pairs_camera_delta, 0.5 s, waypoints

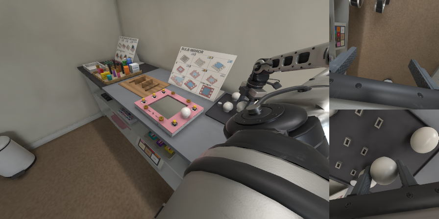R 411 -15 580, 1 77 64, 1 64 -77, 50. L -320 67 -25, 0 77 63, -68 47 -57, 110. Base. Head -48 39. Camera 431, 0 -77 -63

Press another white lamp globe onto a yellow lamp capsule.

R: position x=-104 y=-33 z=-8 rotation rx=-0.2 ry=-0.1 rz=+0.1 grip=-10 | L: position x=+0 y=+0 z=+0 | base forward=+0 left=+0 turn_left=+0.0
